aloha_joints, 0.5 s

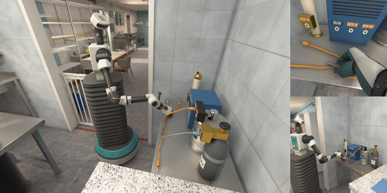R joints 4 30 87 31 -43 45, 513 -406 17, 31 43 -85, 81 -59 0, 3, tips 16 33 125, 16 60 125, 7 43 72, -10 40 64, -21 39 58. Torso joints 392. Base. Camera 101 -1275 711, 19 85 -49, 97 -23 -1
[0.070, 0.531, 1.514, 0.538, -0.754, 0.790, 0.03, 0.016, 0.033, 0.125, 0.016, 0.060, 0.125, 0.007, 0.043, 0.072, -0.010, 0.040, 0.064, -0.021, 0.039, 0.058, 0.392, 0.000, 0.000, 0.000]

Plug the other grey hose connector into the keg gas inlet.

[0.067, 0.539, 1.534, 0.535, -0.769, 0.804, 0.00, 0.019, 0.068, 0.108, 0.023, 0.025, 0.109, 0.007, 0.044, 0.066, -0.010, 0.040, 0.059, -0.021, 0.040, 0.053, 0.392, 0.000, 0.000, 0.000]
